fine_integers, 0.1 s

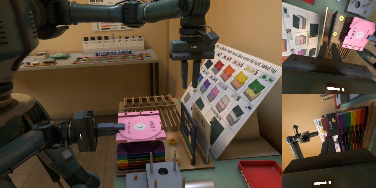R 388 26 107, 93 35 0, 0 1 -100, 0. L 565 135 213, 0 -3 -100, -94 -35 1, 18. Base. Camera 603 -434 421, -28 88 -39, 96 29 -5
38799,2591,10718,-13556,9424,-9328,17,56452,13507,21292,25650,-17712,215,1815,0,0,0

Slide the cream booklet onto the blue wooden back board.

38799,2589,10015,-13541,9402,-9332,34,59150,13539,18392,25827,-17834,24,1815,10,2,0
